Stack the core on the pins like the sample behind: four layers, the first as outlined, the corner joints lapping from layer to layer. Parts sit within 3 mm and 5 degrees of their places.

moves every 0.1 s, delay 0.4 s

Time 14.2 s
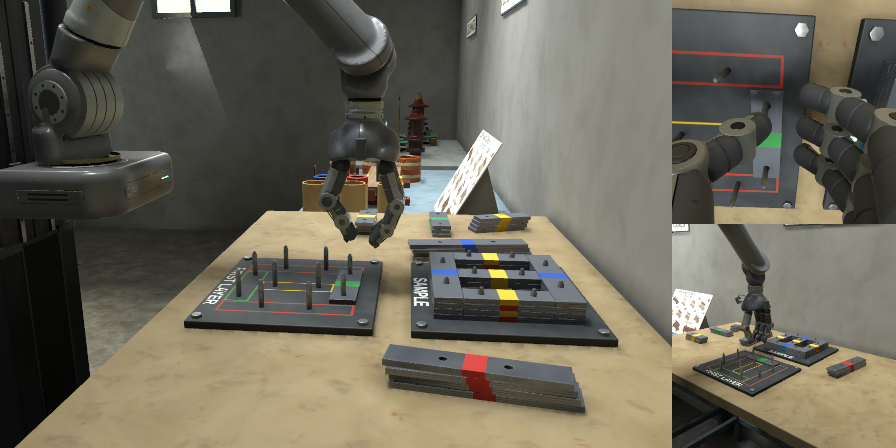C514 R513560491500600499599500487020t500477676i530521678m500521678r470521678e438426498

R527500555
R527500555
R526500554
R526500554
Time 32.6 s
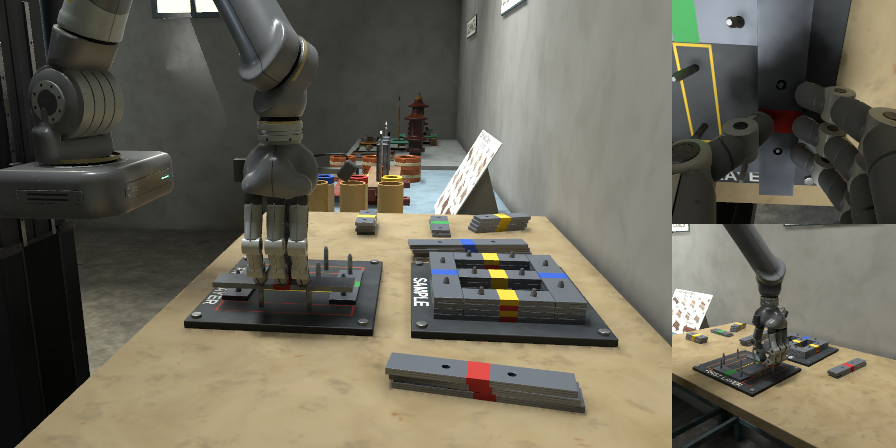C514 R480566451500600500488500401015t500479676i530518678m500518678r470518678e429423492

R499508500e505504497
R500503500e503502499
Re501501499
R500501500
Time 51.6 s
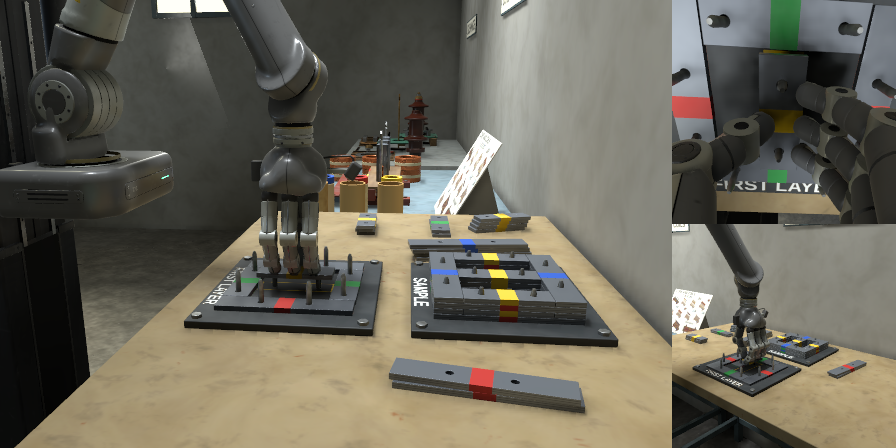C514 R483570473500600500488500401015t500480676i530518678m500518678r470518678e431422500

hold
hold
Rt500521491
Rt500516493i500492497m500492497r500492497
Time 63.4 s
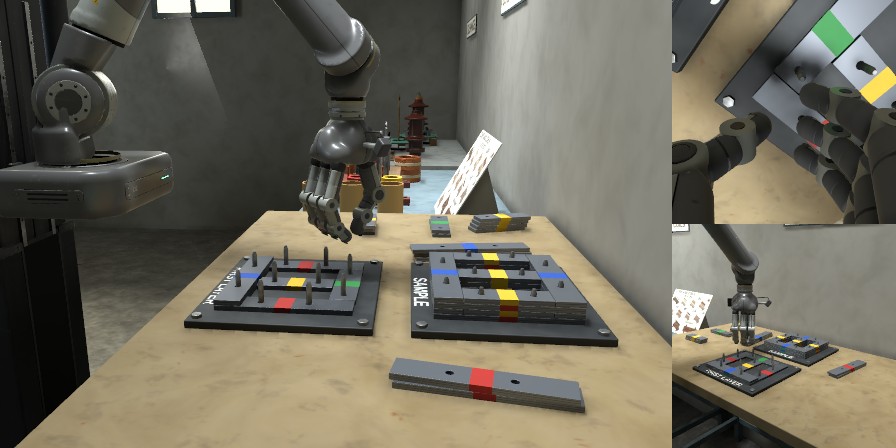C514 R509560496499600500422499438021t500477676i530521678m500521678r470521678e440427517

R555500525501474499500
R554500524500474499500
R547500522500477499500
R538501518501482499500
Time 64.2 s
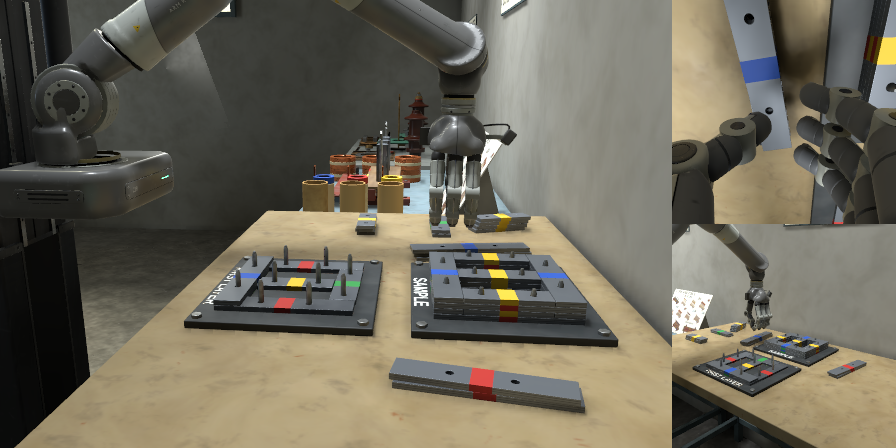C514 R556560517499600499489499401021t500477676i530521678m500521678r470521678e468453519

R500507499
R500502499501500499500
hold
hold
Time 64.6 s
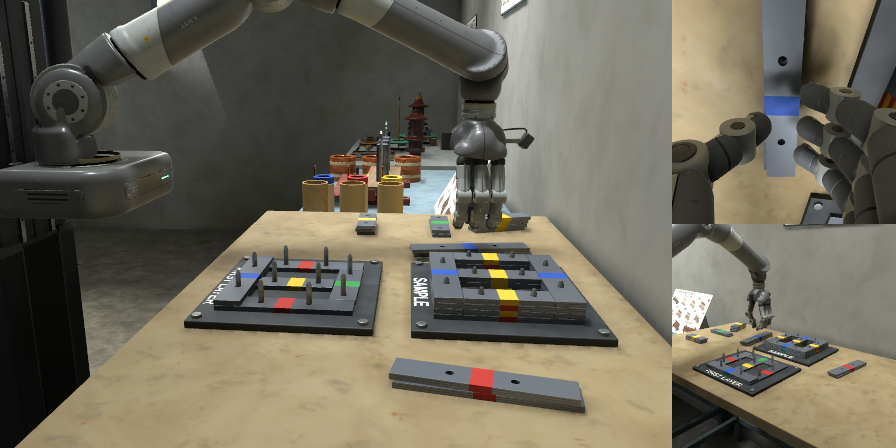C514 R563564520499600499499499400021t500477676i530521678m500521678r470521678e471459520

R500503500500499500500
R502507500500497500500
R502513500e504507496
R501517500500499500500
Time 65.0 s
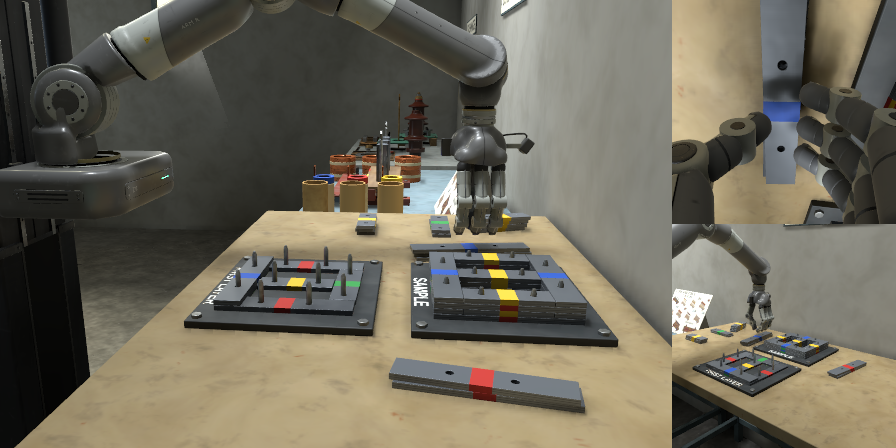C514 R563565520500600500499500400021t500477676i530521678m500521678r470521678e471459519

R500515500
R500510500
R500505500
hold
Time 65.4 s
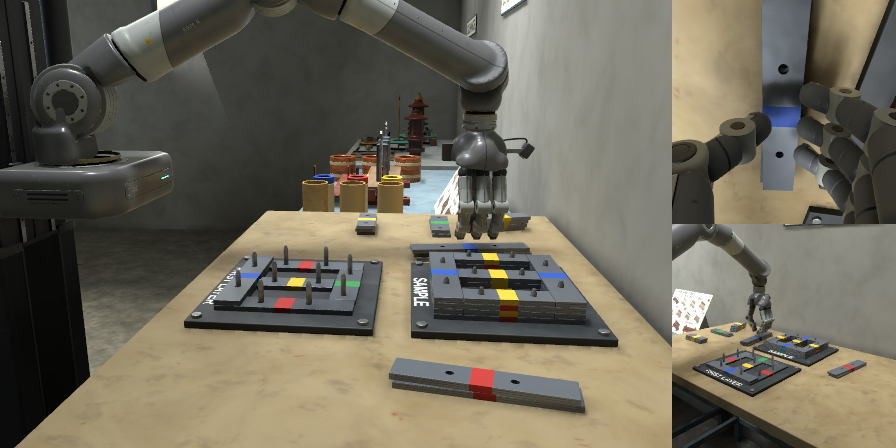C514 R563569520500600500502500400021t500477676i530521678m500521678r470521678e473461518

hold
Rt500505500i500495500m500495500r500496500
hold
Rt500505500i500495500m500495500r500496500
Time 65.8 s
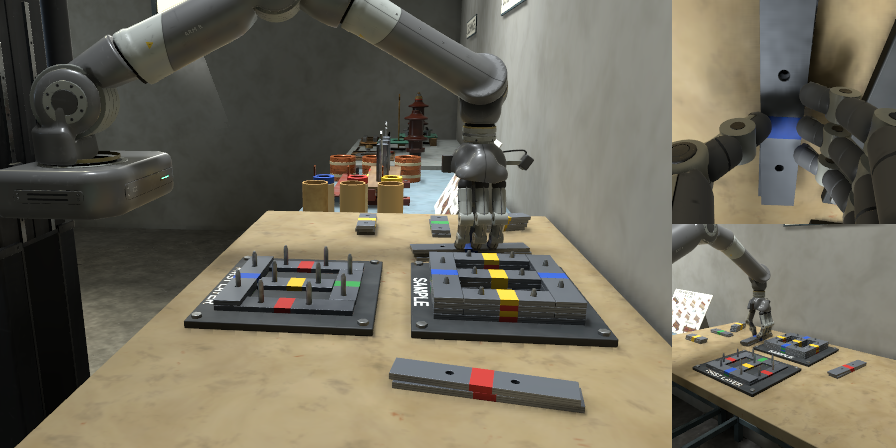C514 R563572520500600500502500400021t500477676i530521678m500521678r470521678e473463518

Rt500505500i500494500m500494500r500495500
Rt500501500i500499500m500499500r500499500
Rt500509496i500495498m500495498r500496498
Rt500516492i500492496m500492496r500492496
Rt500522489i500488495m500488495r500489495
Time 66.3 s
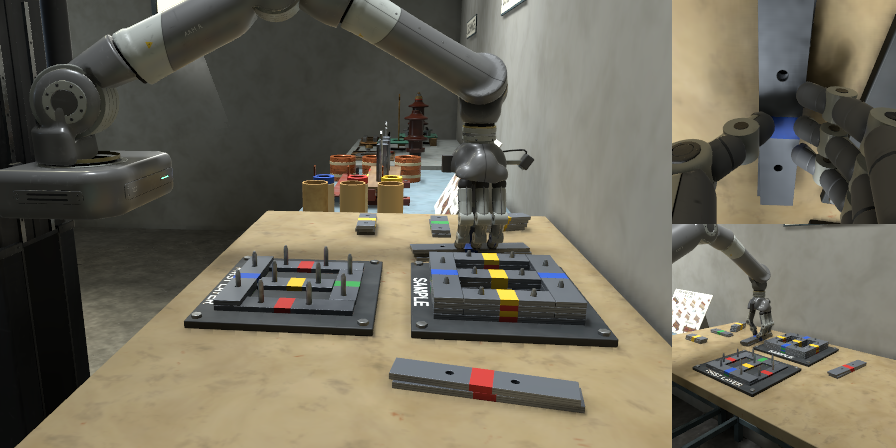C514 R563572520500600500502500400015t500480677i530518679m500518679r470518679e473462518

Rt500522490
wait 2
R499497501
R499489501
R499476499500499500500
R497467496500497500500
R489469491500493500500
R481478485500487500500
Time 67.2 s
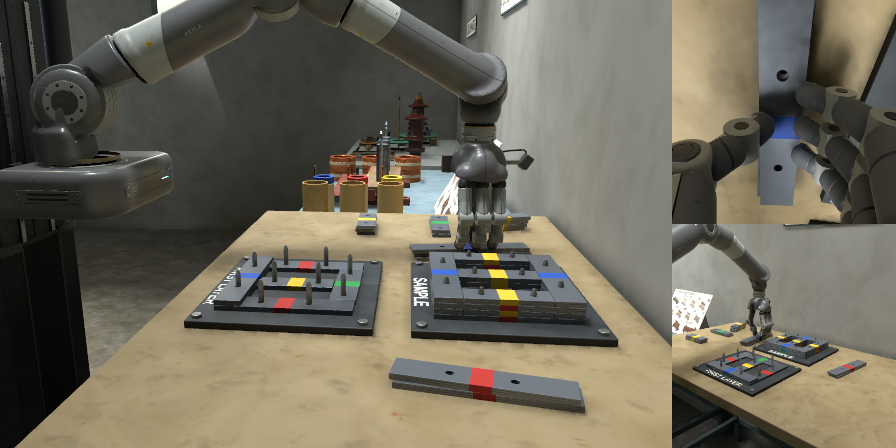C514 R563572520500600500502500400015t500480676i530518678m500518678r470519678e473461518

R471488477500480500500
R463495470500475500500
R458498465500472501500
R455498463500469501500
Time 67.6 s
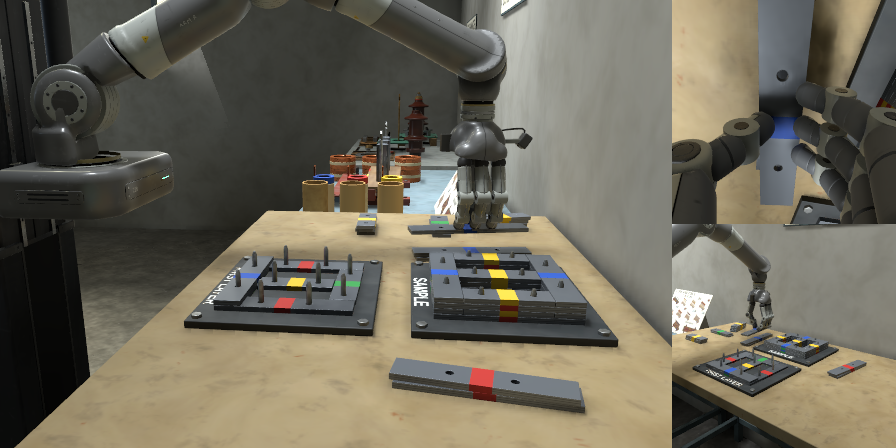C514 R560560517500600500511500401015t500480676i530518678m500518678r470519678e467452516

R454498463500468501500
R453498463500469501500
R453498463500469501500
R454498463500469501500
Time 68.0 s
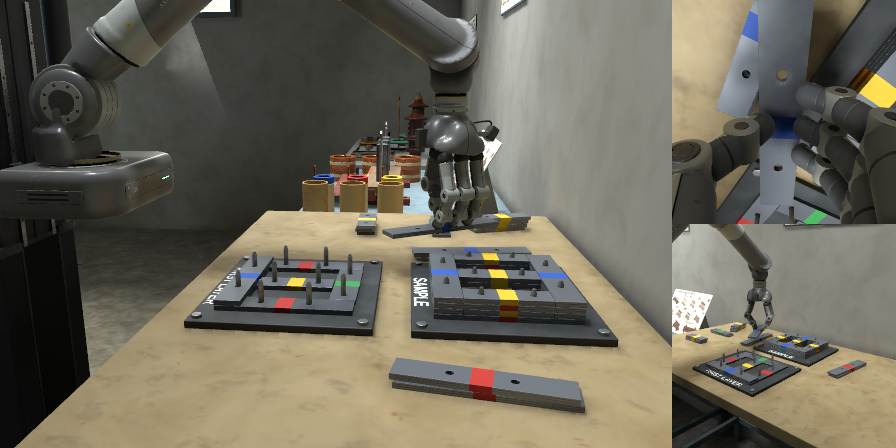C514 R543559504500600500549500413015t500480676i530518678m500518678r470519678e455439506

R457498465500470501500
R461498469500473501500
R469498475500479501500
R478499482500485501500
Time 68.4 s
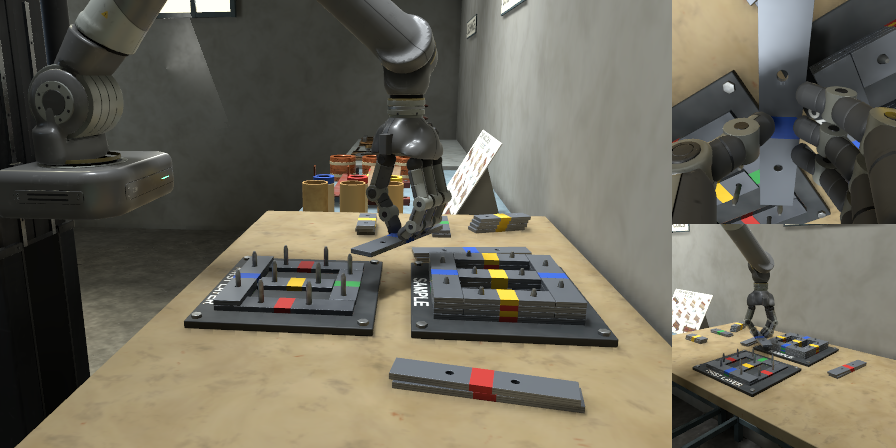C514 R522559488501600500584499446015t500480676i530518678m500518678r470519678e442429496

R488502490500491501500
R495504495499496501500
R498503499
R499500500
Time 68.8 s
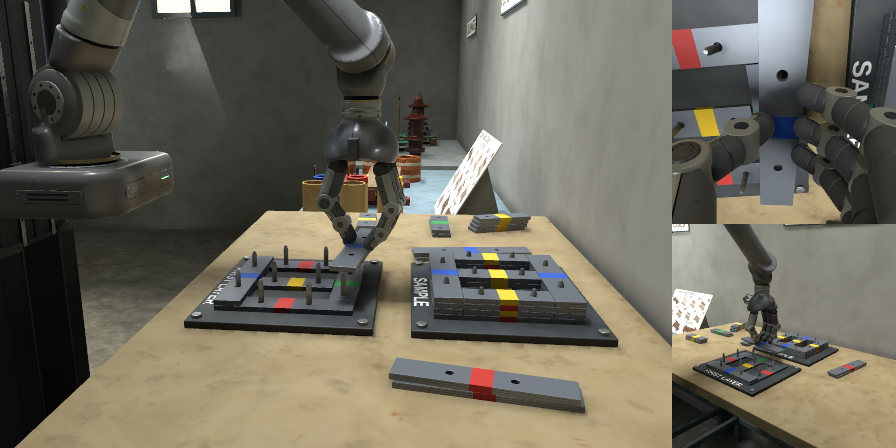C514 R506559475501600500598499481015t500480676i530518678m500518678r470519678e432424491

hold
hold
R501500499
R501502499
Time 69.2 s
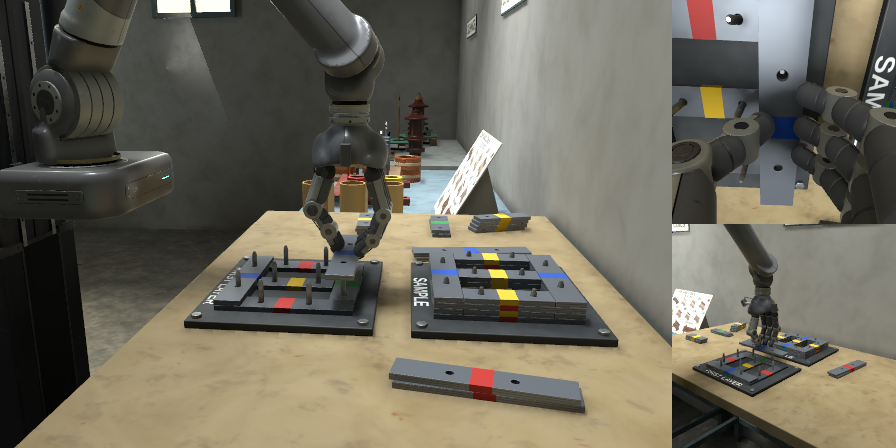C514 R504561473500600500599500487015t500480676i530518678m500518678r470519678e433425490

R500504499
R499506500
R499508500
R500510500
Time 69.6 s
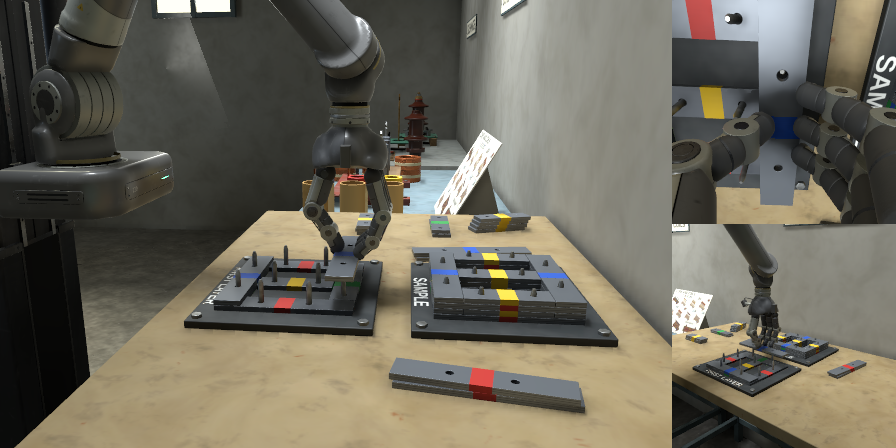C514 R504561473500600500599500487015t500480676i530518678m500518678r470519678e433425490

R501512500
R501513500
R501510500e506505493
R501508500e504504494
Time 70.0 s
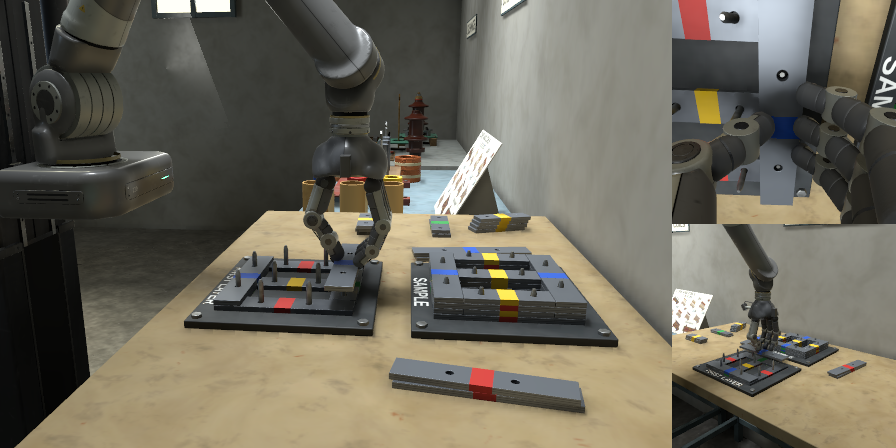C514 R504566473500600500599500487015t500480676i530518678m500518678r470519678e436427489

Re502502498
hold
hold
R500501500t500520491i500490496m500490496r500490496
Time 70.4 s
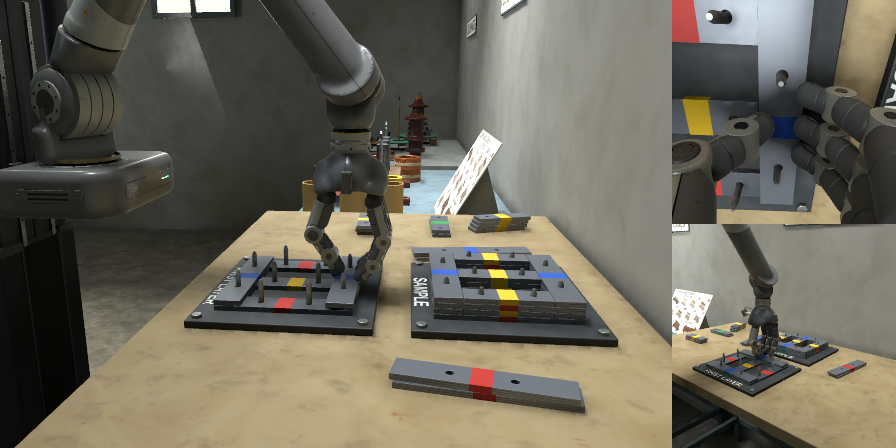C514 R504571473500600500599500487015t500479676i530518678m500518678r470518678e439429487

Rt500512495i500495498m500495498r500495498
R500500500t500501499i500501500m500501500r500501500
R500499500t500498500i500503500m500503500r500503500
R500494500t500497500
R500487500
R500479501
R500475503
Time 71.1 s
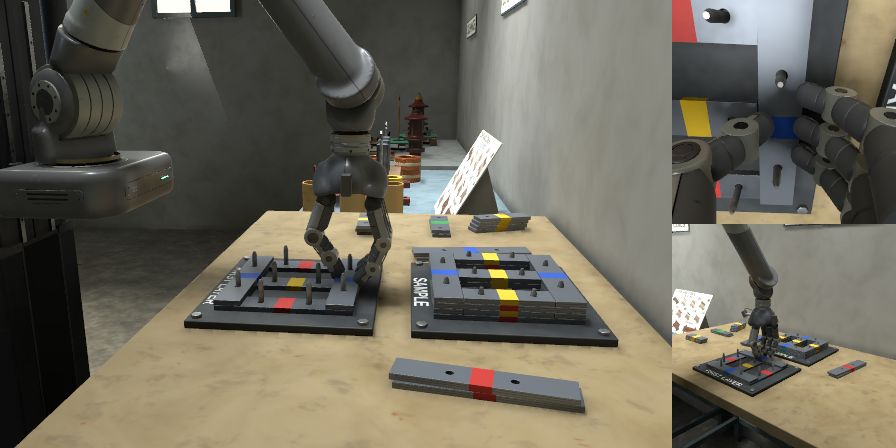C514 R504571473500600500599500487016t500479676i530518678m500518678r470518678e439429487

R501480509
R502489518
R503496530t500501500
R504499541
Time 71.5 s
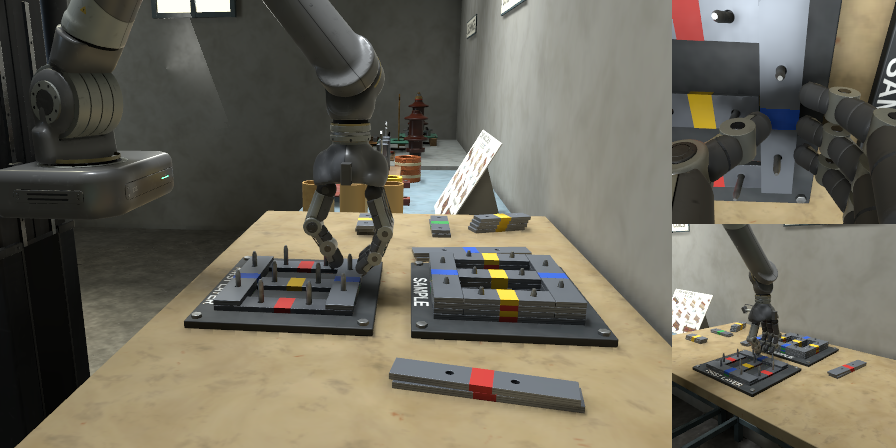C514 R504564473500600499599500487021t500476676i530521678m500521678r470521678e434426489

R505500550
R506500556
R506500559
R506500559
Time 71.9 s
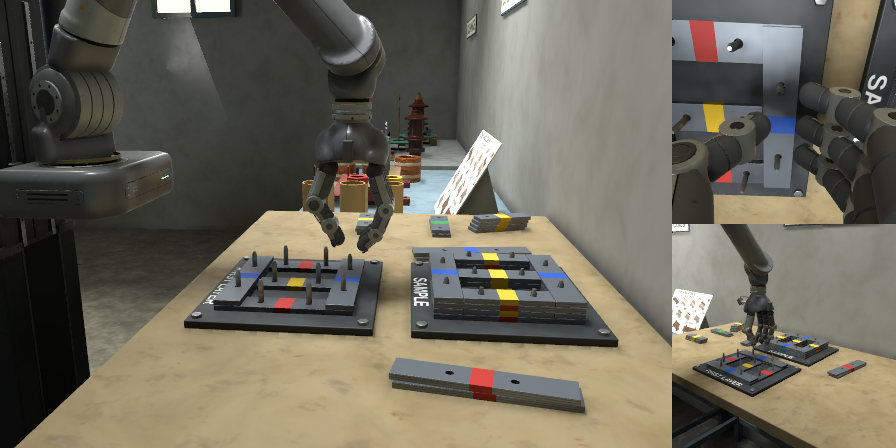C514 R505560483500600500599500487021t500477676i530521678m500521678r470521678e433424494

R506500558501501500500
R507500558
R506500559
R506500559
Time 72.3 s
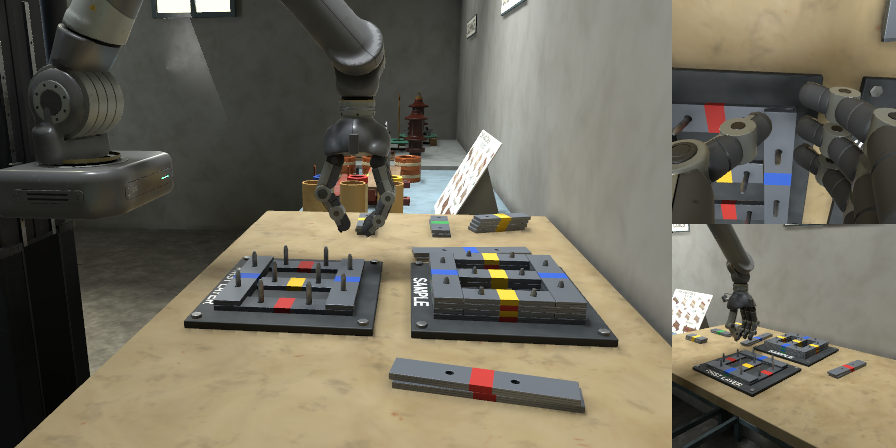C514 R508560508500600499599500487020t500477676i530521678m500521678r470521678e436424503

R506500558
R506500558
R506500557
R506500555
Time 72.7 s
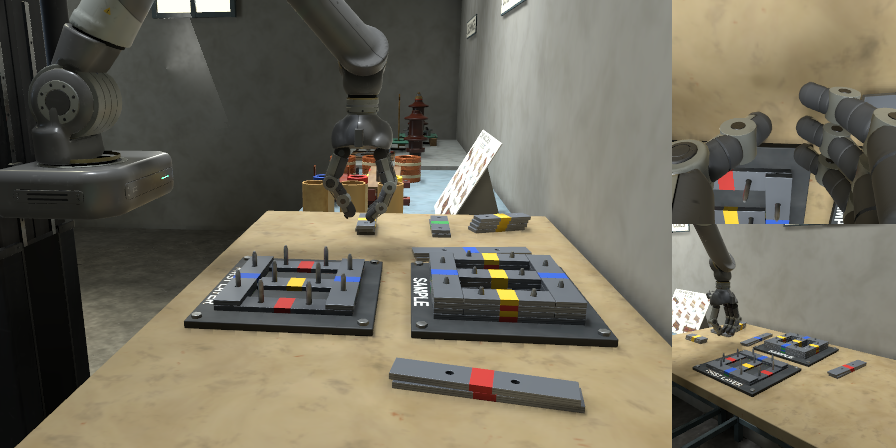C514 R512560535500600500599500486020t500477676i530521678m500521678r470521678e441427513

R505500548
R504500538
R502504525
R501509515
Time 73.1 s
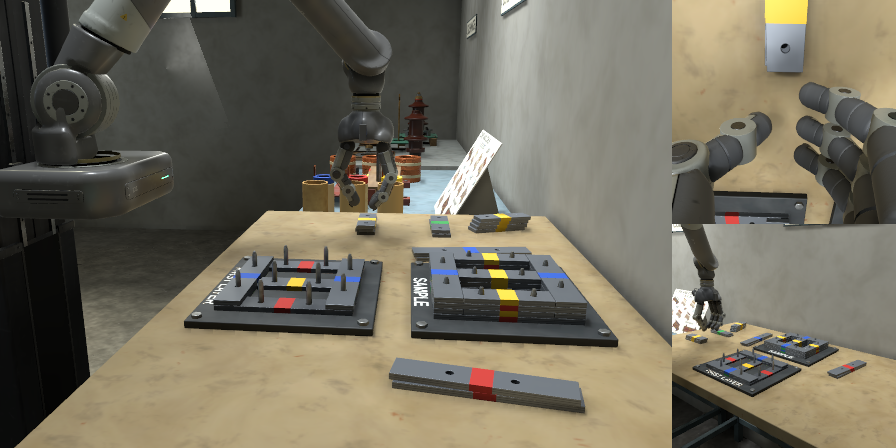C514 R515560560499600500599501486020t500477676i530521678m500521678r470521678e446432524

R501511506
R501510501
R500506499
hold
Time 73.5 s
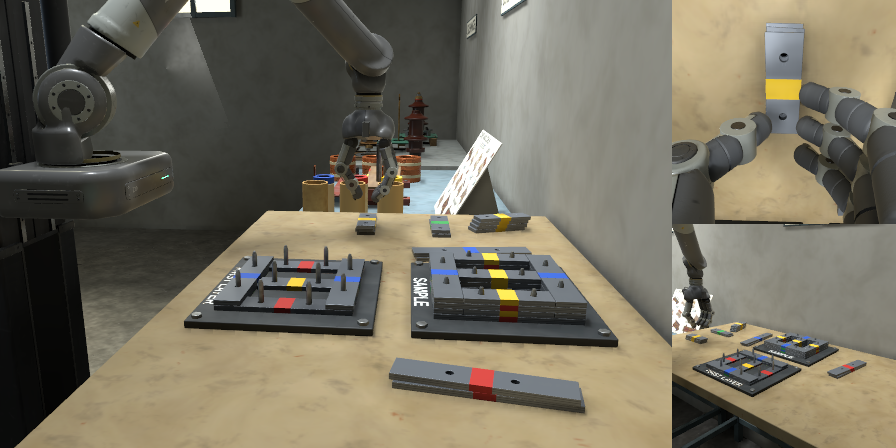C514 R516561575499600499599500486020t500477676i530521678m500521678r470521678e450436530

hold
hold
R500503502500499500500
R501507504500497500500
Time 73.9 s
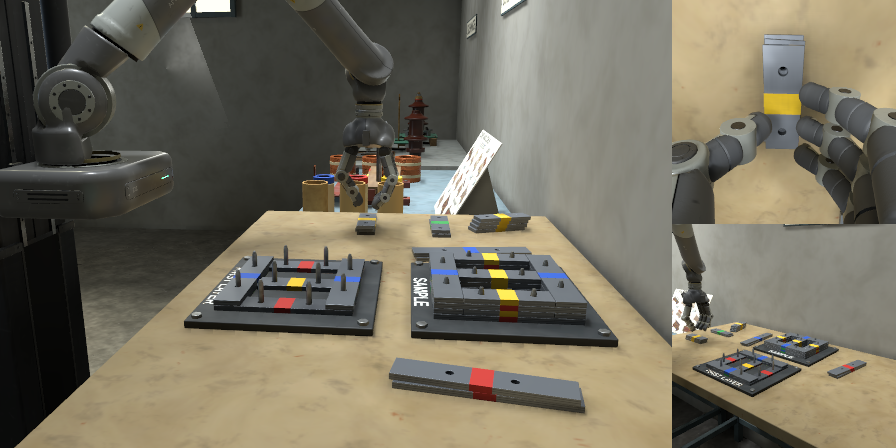C514 R517565576500600500599500486020t500477676i530521678m500521678r470521678e451437531

R501513503
R500517501
R499515500
R500510500
hold
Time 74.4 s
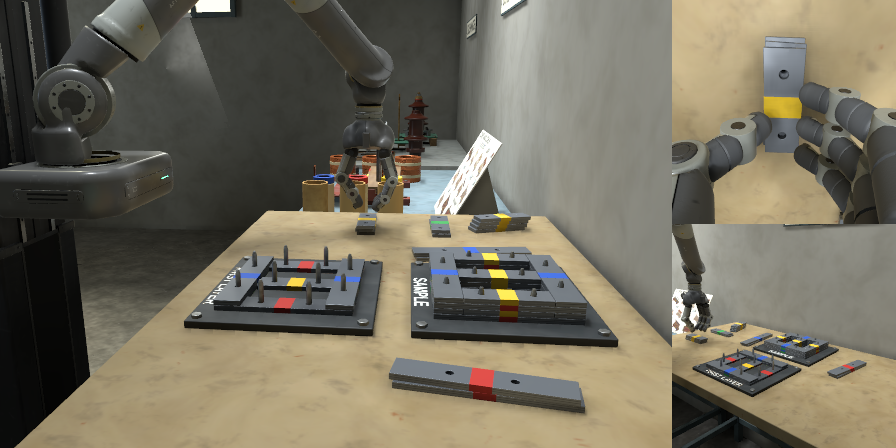C514 R517567577500600500599500489020t500477676i530521678m500521678r470521678e453439532

R500502499
hold
hold
Rt500505500i500495500m500495500r500496500
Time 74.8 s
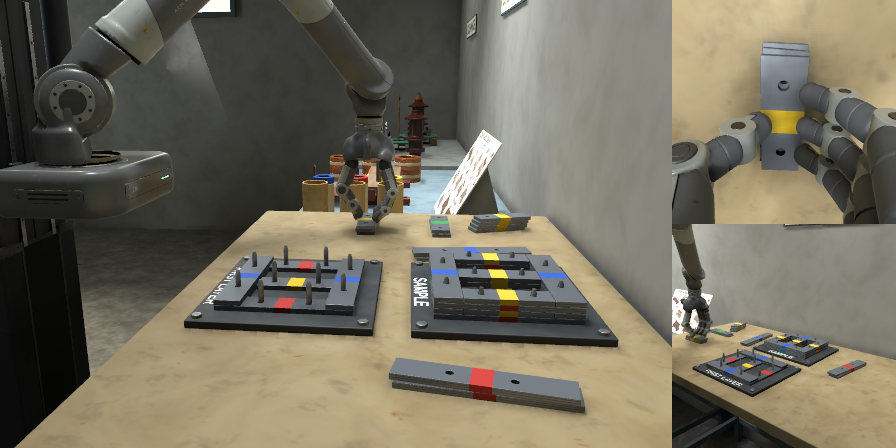C514 R517572577500600500599500489020t500477676i530521678m500521678r470521678e454441533

hold
Rt500506500r500496500
Rt500502500i500500499m500494500r500501500
Rt500508497i500496499m500496499r500497499
Rt500515493i500492497m500492497r500492497
Rt500522490i500488496m500488495r500489496
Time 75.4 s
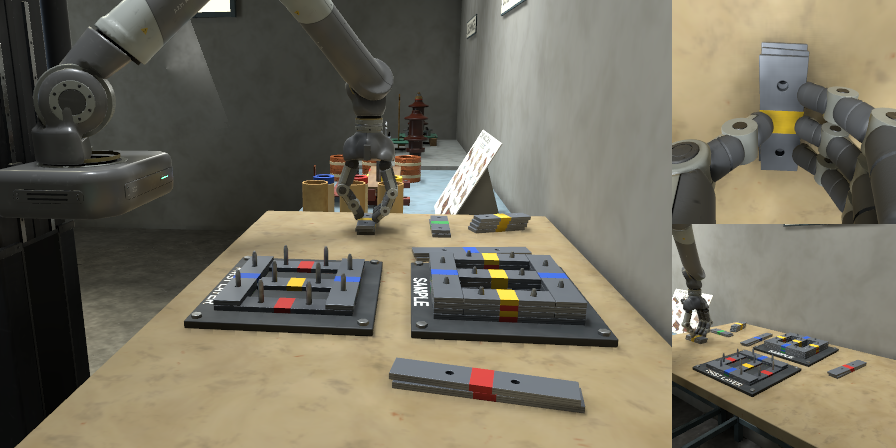C514 R517572577500600500599500489016t500480676i530518678m500519678r470519678e454441533

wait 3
R499497499
R499490499
R499477499500499500500
R498468496500497500500
R496471488500494500500
R493480479500489500500e488485481
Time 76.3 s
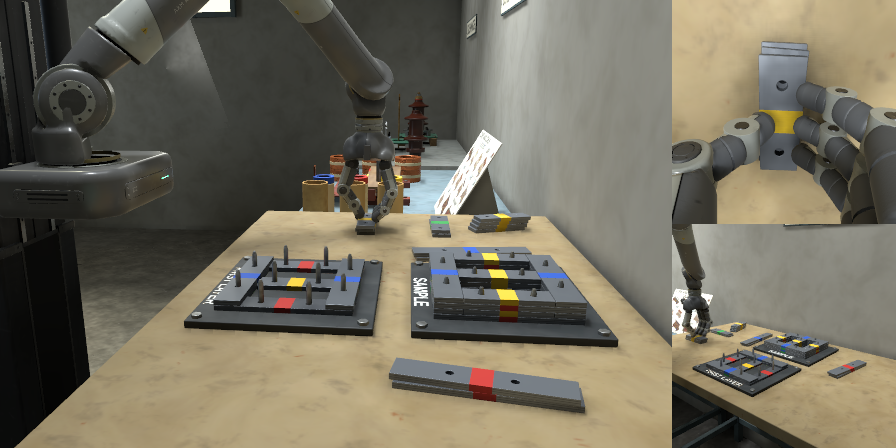C514 R517572577500600500599500489015t500480676i530518678m500518679r470519678e454440532

R488490468500482500500e488485475
R484496458500477500500
R481498451500474500500
R480499447500471501500
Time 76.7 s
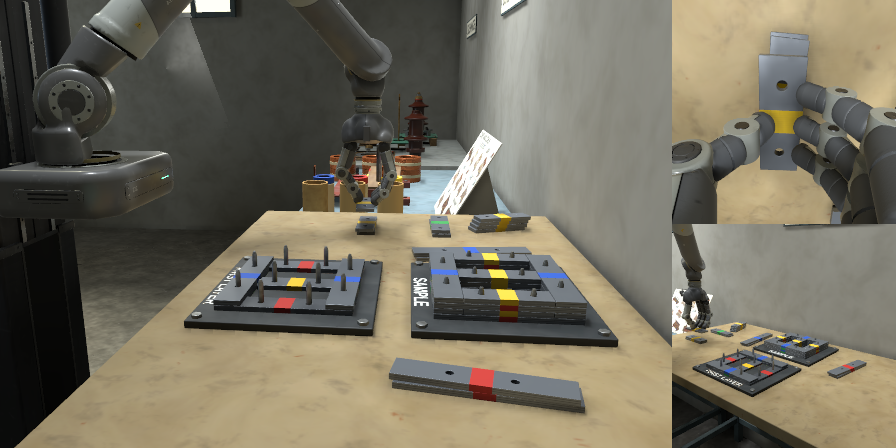C514 R516560574500600500600500496015t500480676i530518678m500518679r470519678e448434527

R479499445499470501500
R479499445499470501500
R479499446500470500500
R480499446500470500500
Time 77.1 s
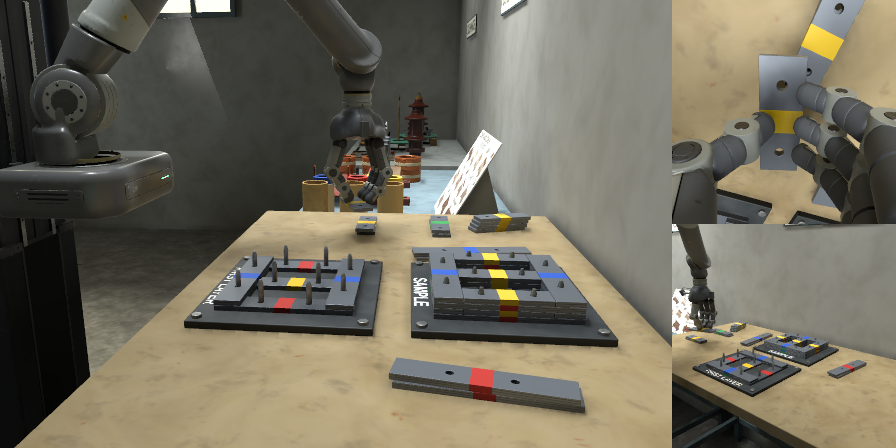C514 R508559554501600500595499533015t500480676i530518678m500518679r470519678e440426514

R479499445499470501500
R479499446499471501500
R481499450500472501500
R483499454499475501500
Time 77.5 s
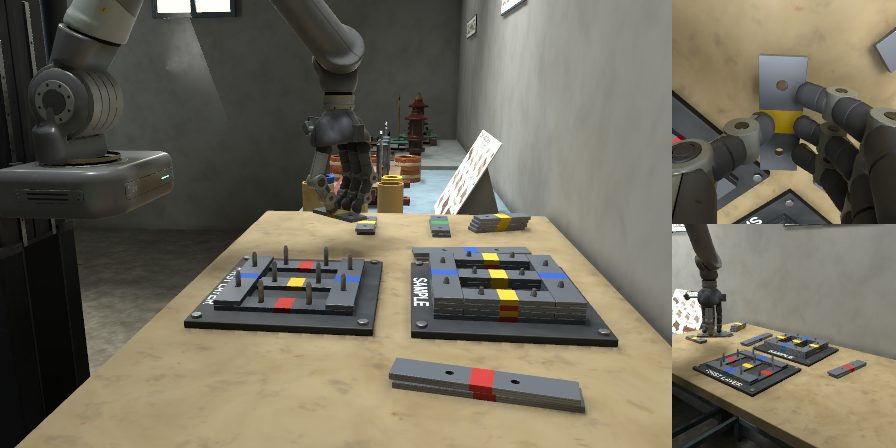C514 R498559530501600501570499572015t500480676i530518678m500518679r470519678e429421503

R487499464499480500500
R490500475499485500500
R494503486499492501500
R498505494500497501500
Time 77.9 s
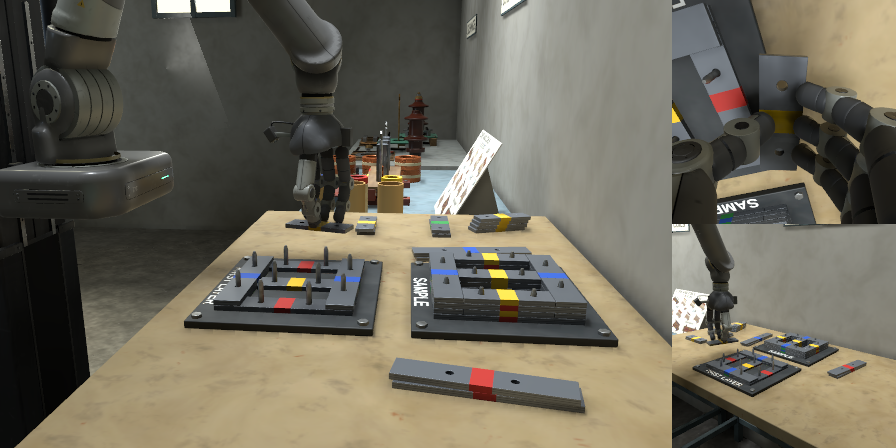C514 R489559507500600501532499595015t500480676i530518678m500518679r470519678e420418496

R500503498500499500500
hold
hold
hold
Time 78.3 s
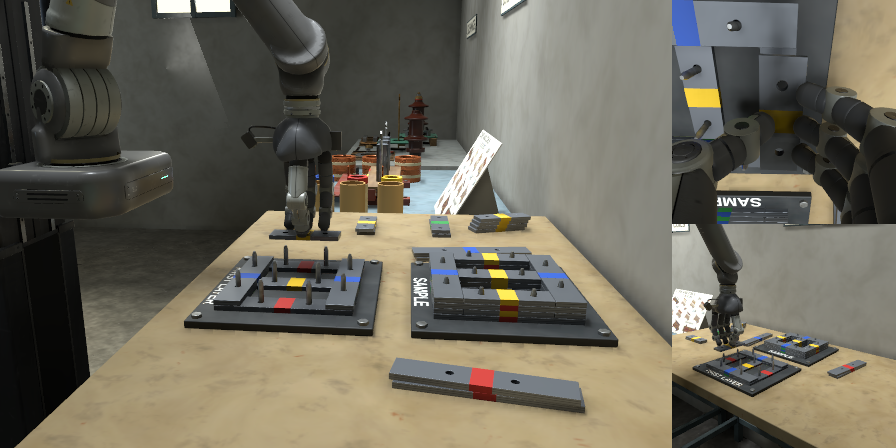C514 R485560498500600500514500599015t500480676i530518678m500518679r470519678e419418494

R501501500
R501503499500499500500
R501505499
R501506499
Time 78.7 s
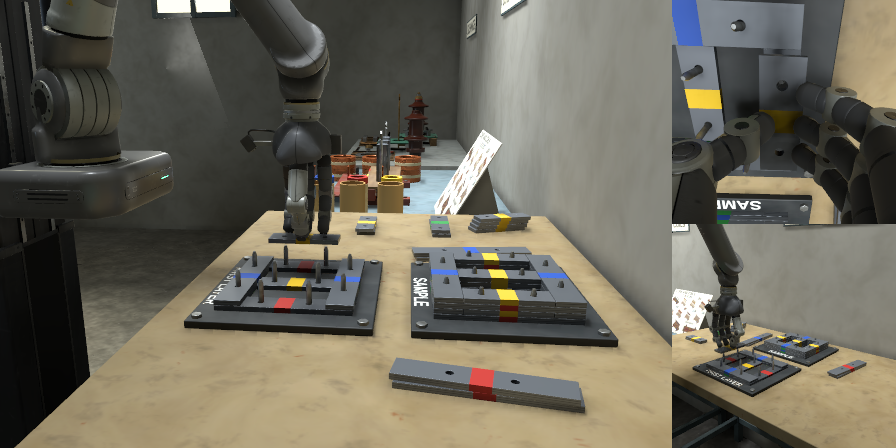C514 R485560497500600500514500599015t500480676i530518678m500518679r470519678e419418494

R500509500
R499511501
R500512501
R500513500
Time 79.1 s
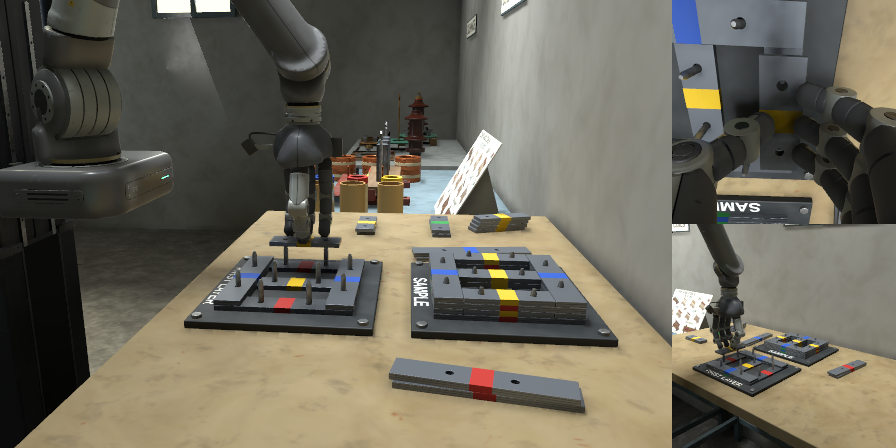C514 R486562497500600500513500599015t500480676i530518678m500518679r470519678e421419492

R500512499
R500509500
R500504501
R500501500
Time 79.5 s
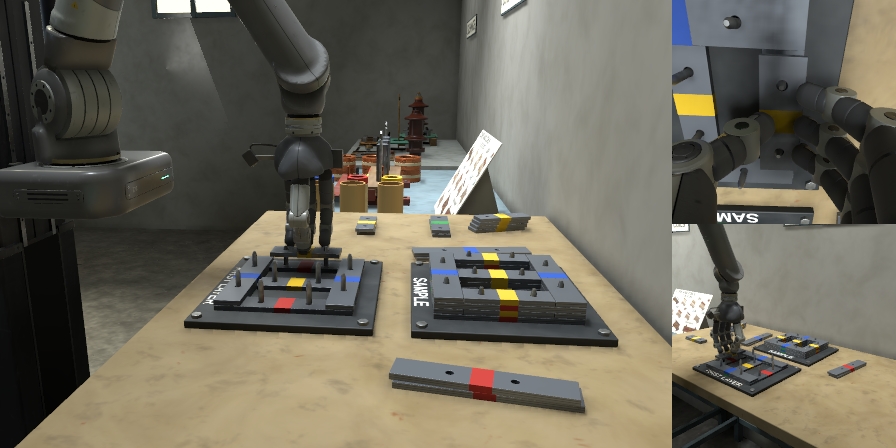C514 R486568497500600500513500599015t500480676i530518678m500518679r470519678e426421490

hold
hold
Rt500520491i500489496m500489496r500490496
Rt500511495i500495498m500495498r500495498
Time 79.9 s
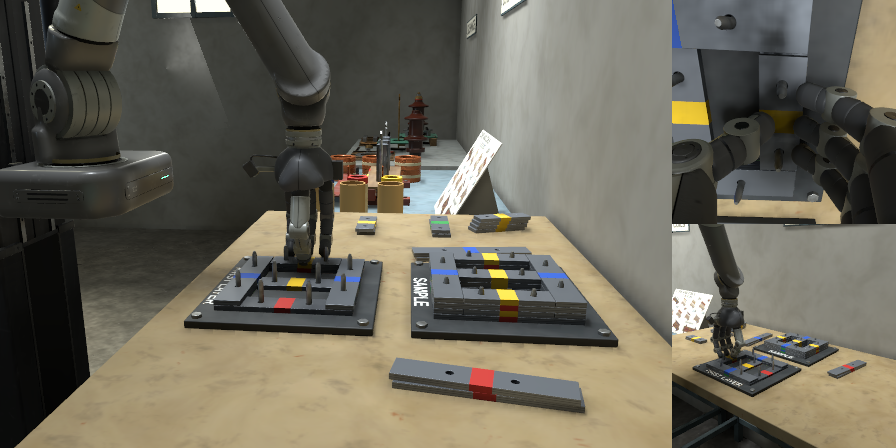C514 R486571497500600500513500599015t500480676i530518678m500518679r470519678e428422490

Rt500501498i500500499m500500499r500500499
R500499500t500497500i500502500m500502500r500502500
R500493500t500497500i500503500m500503500
R500486500t500497500
R500478501
R501475503500502500500
R504481511500507500500
R508490522500511500500
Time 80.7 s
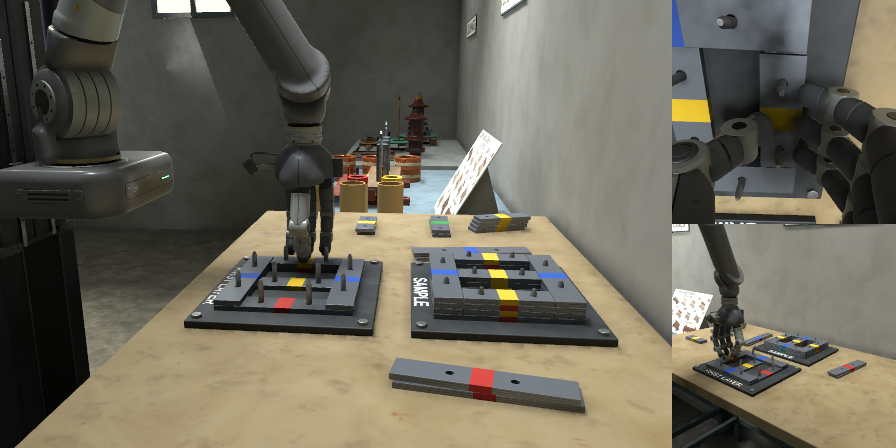C514 R486568497500600500513500599020t500477676i530521678m500521678r470520678e425421491

R513497534500518501500
R517500545500525501500
R521500553500529500500
R522500557500531500500
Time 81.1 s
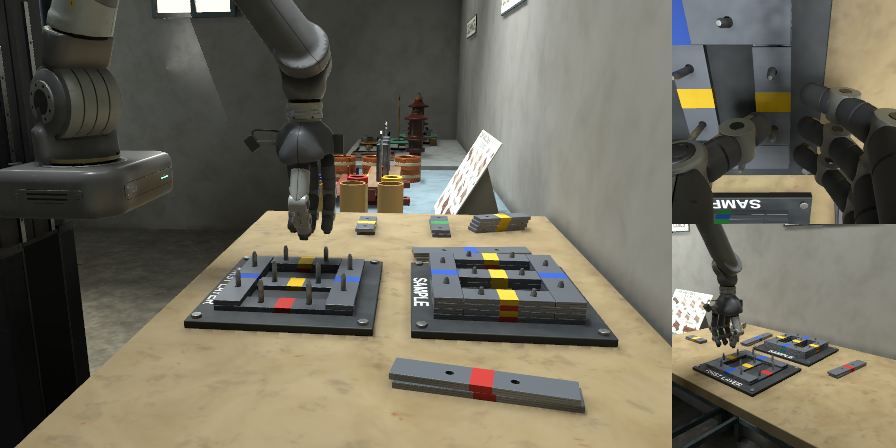C514 R488560502501600500522500598021t500476676i530521678m500521678r470520678e420418495

R522500558500532499500
R522500558500532499500e523511521
R521500558501532499500
R522500558501533499500
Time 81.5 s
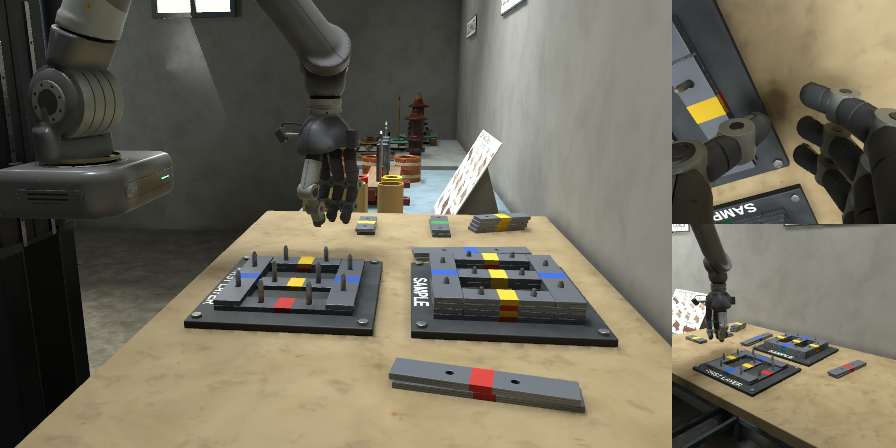C514 R497560524499600500561501579022t500476676i530521678m500521678r470520678e430421503

R522500558501533500500
R521500556501531500500
R518500549500527499500
R515501541500523499500
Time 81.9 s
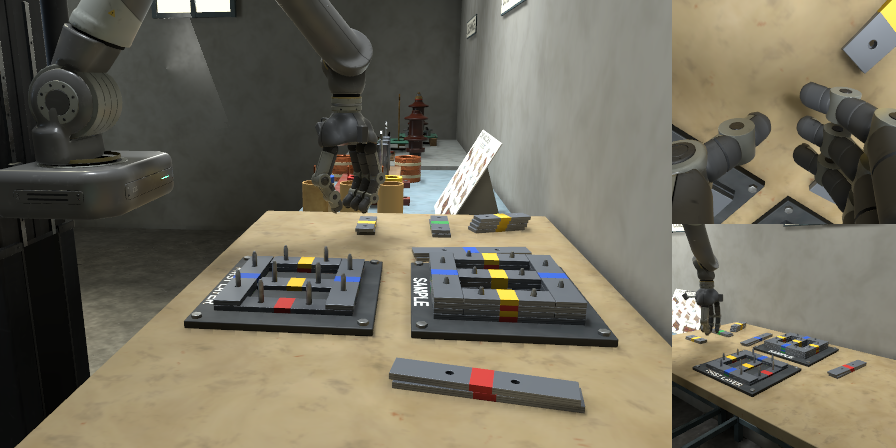C514 R507560550500600499592500540022t500476676i530521678m500521678r470520678e441427514

R511508529501516499500
R507514517501510499500
R503515507
R501513501
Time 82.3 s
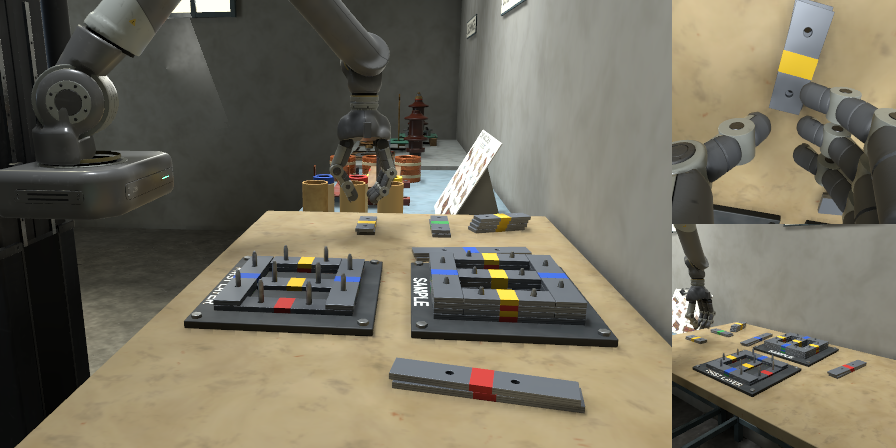C514 R515560572499600499600501499022t500476676i530521678m500521678r470520678e449434527

R500507499
R500502499500500500500
hold
hold
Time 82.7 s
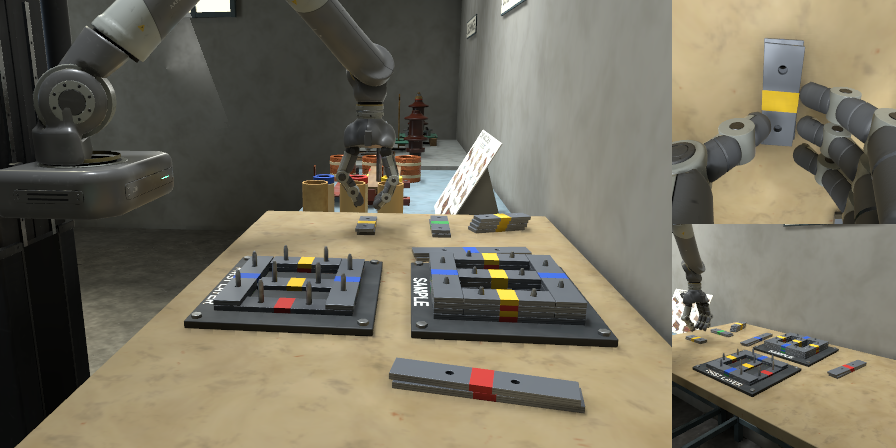C514 R517566577500600500599500490022t500476676i530521678m500521678r470520678e452439531

R499502502500502500500
R498505503500504500500
R498512503
R499517501500501500500
R500516500
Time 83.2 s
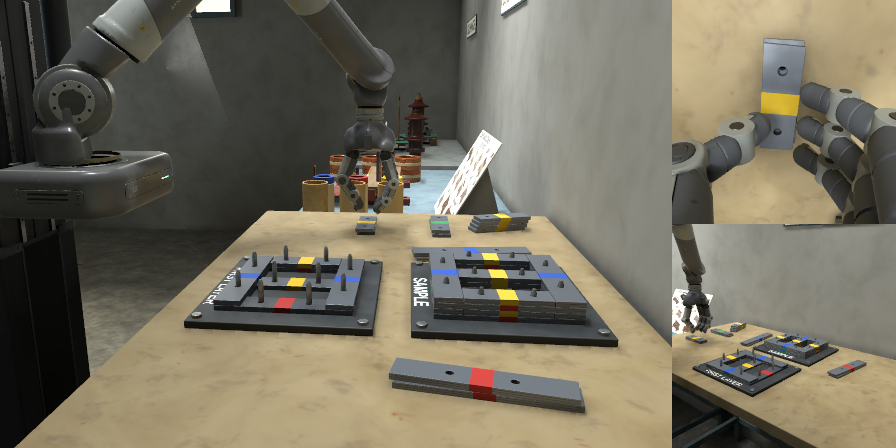C514 R517567577500600500599500489022t500476676i530521678m500521678r470520678e453439532

R500510500
R499505500
hold
Rm500499500
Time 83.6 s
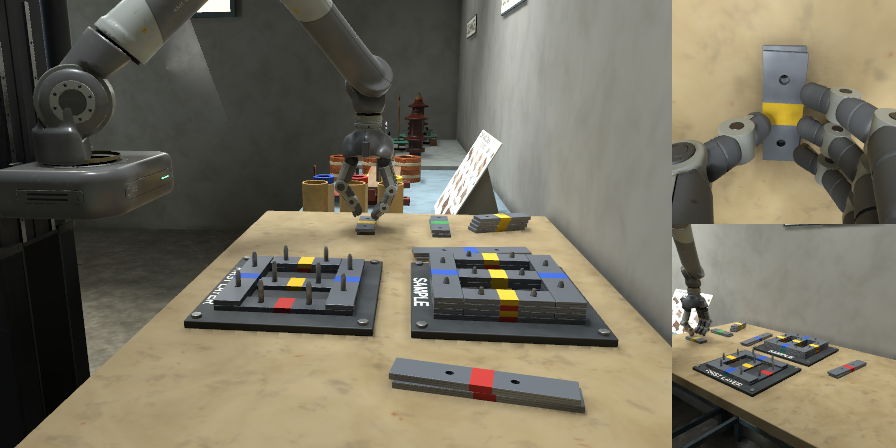C514 R517573578500600500599500486022t500476676i530521678m500521678r470520678e455442533

Rt500501500i500499500
Rt500504500i500496500m500495500r500497500
Ri500495500r500496500
Rt500504500i500495500m500494500r500496500
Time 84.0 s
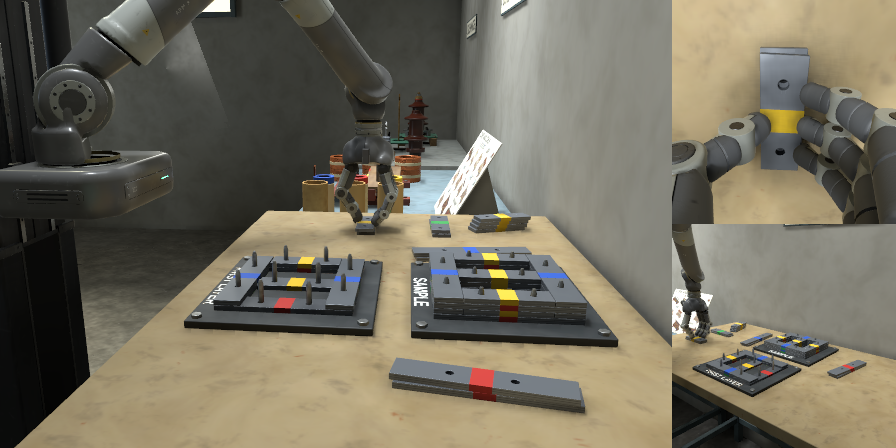C514 R517574578500600500599500486021t500476676i530521678m500521678r470520678e455442534

Rt500504500i500494499m500494499r500495500
Rt500499500i500494500m500493499r500501500
Ri500499500r500501500
Rt500505498i500497499m500497499r500497499
Rt500514495i500494497m500494497r500492498
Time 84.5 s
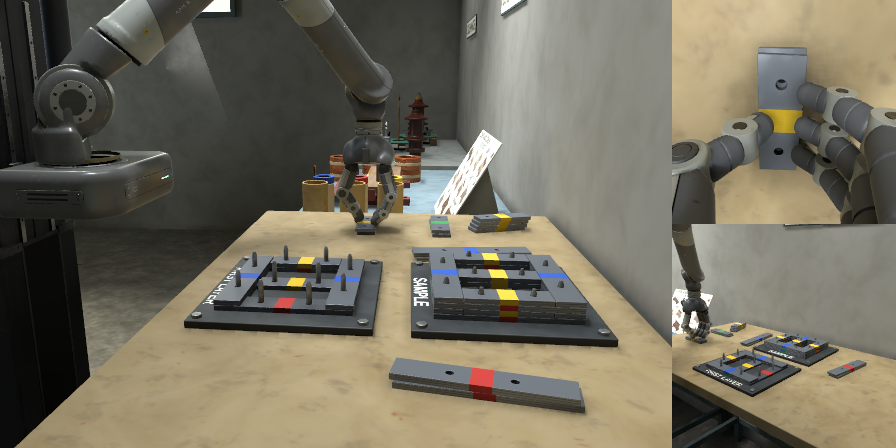C514 R517574578500600500599500486016t500479676i530518678m500518679r470518678e455442534

Rt500521492i500490496m500490496r500488496
Rt500523490i500489495m500488495
hold
hold
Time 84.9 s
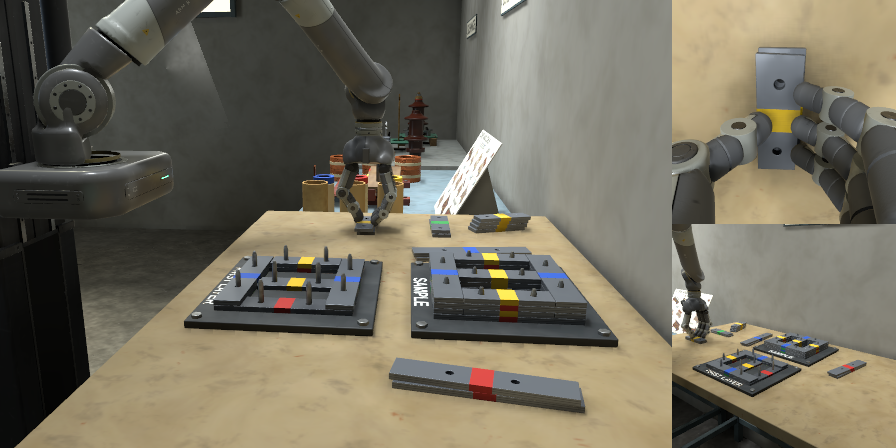C514 R517574578500600500599500486015t500478676i530517678m500517678r470517678e455442534

R499496500
R499488499
R500474498
R498465495500498500500
R495467486500493500500
R492477475500489500500
R489488461500484500500
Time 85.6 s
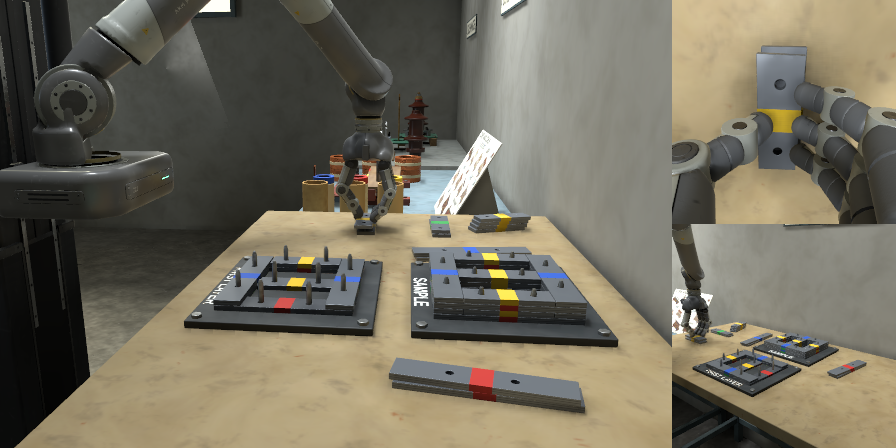C514 R517569578500600500599500486015t500478676i530517678m500517678r470517678e453440532

R485495451500479500500
R483498444500476501500
R482499442500474501500
R481499441500474501500
